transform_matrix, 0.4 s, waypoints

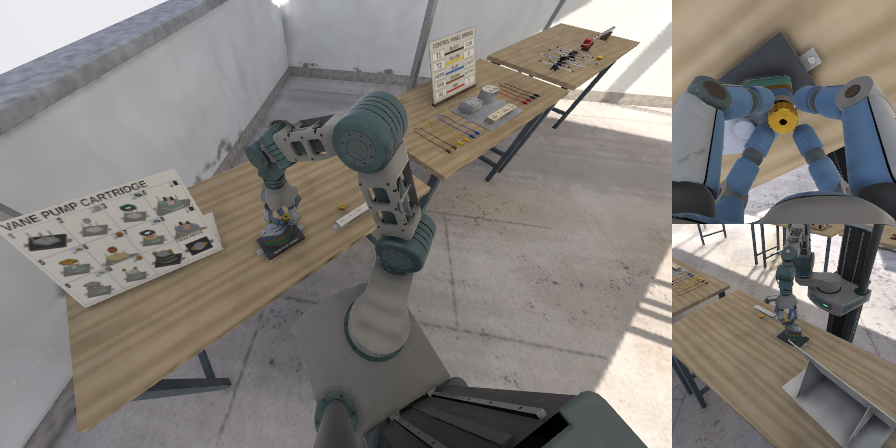R 479 102 111, 0 0 -100, -92 -40 0, 32, tips 0 -25 157, 25 0 158, 0 26 158, -26 0 157. Base. Camera 5 133 720, 51 -23 -83, -41 -91 0
matrix: 0.396 -0.918 -0.004 0.479 -0.918 -0.396 0.000 0.102 -0.002 0.003 -1.000 0.111; gripper: 0.032; thumb: 0.000 -0.025 0.157; index: 0.025 0.000 0.158; middle: 0.000 0.026 0.158; ring: -0.026 0.000 0.157
base: 0.000 0.000 0.000

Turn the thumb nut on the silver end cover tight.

matrix: 0.295 -0.956 -0.003 0.479 -0.956 -0.295 0.001 0.102 -0.002 0.003 -1.000 0.111; gripper: 0.008; thumb: 0.000 -0.020 0.157; index: 0.017 0.000 0.156; middle: 0.000 0.017 0.156; ring: -0.018 0.000 0.156
